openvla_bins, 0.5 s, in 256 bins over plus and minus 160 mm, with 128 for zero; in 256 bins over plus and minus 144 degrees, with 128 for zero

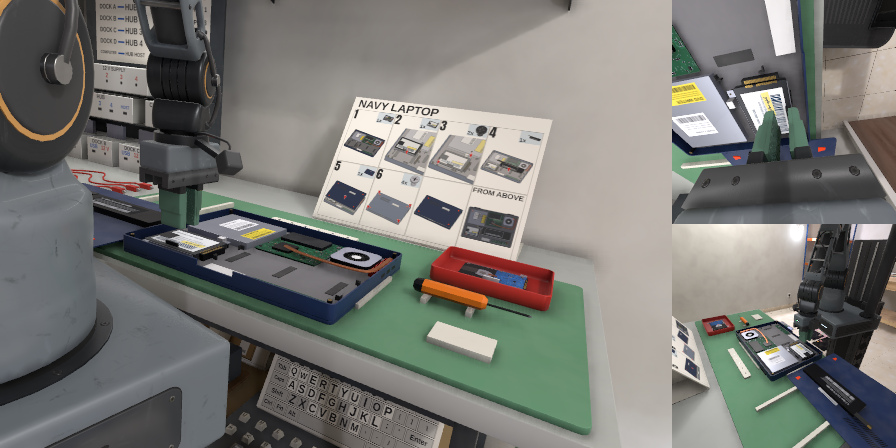R -219 -11 632, -11 95 27, -45 19 -87, 14. Base. Camera 257, 12 -96 -27

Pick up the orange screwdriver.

221 129 113 128 128 128 92 128 128 128
